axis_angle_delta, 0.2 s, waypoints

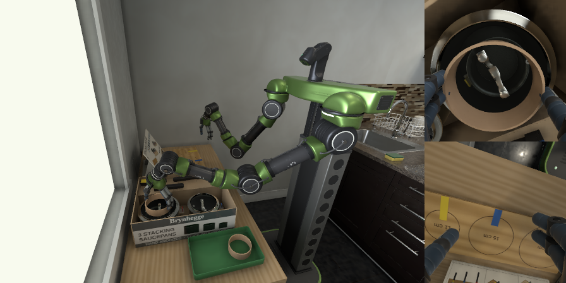R 419 -558 212, 0 0 -100, -38 93 0, 90, tips 0 -54 145, 12 53 147, -12 53 147. L 777 36 143, 0 0 -100, 82 -57 0, 111, tips 0 64 147, 12 -64 147, -12 -65 147. Base. Camera 730 784 768, -24 -88 -40, -97 25 3

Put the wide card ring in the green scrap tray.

right position: 0.0 0.0 0.1; gripper: 9.0; thumb: 0.0 0.0 0.0; index: 0.0 0.1 0.0; middle: 0.0 0.1 0.0
left position: -0.7 1.2 4.0; rotation: 0.97 0.25 -0.02 0.3; gripper: 9.7; thumb: 0.0 -1.0 0.2; index: 0.0 0.9 0.1; middle: 0.0 0.8 0.1
base: 0.0 0.0 0.0
